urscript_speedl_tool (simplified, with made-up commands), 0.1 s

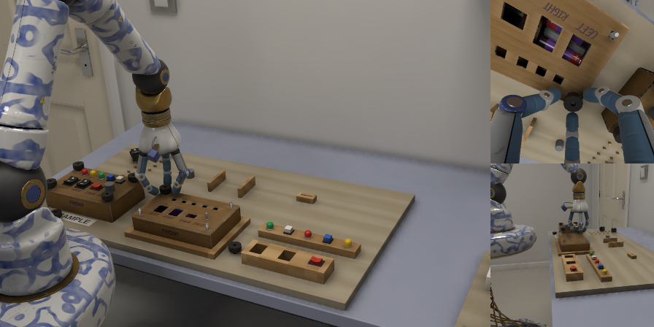R -220 682 1314, 0 100 0, -86 0 51, 35, tips 0 -26 146, 22 13 146, -22 13 147. Base. Camera 766, -3 44 90, 100 7 0

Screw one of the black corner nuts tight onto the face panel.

speedl(in_tool([0.000, 0.000, 0.000, 0.00, 0.00, 0.00]), a=5)
rq_move(197)
set_thumb([0.000, 0.014, -0.001])
set_index([-0.019, -0.011, 0.002])
set_middle([0.020, -0.013, -0.002])
set_base([0.000, 0.000, 0.00])
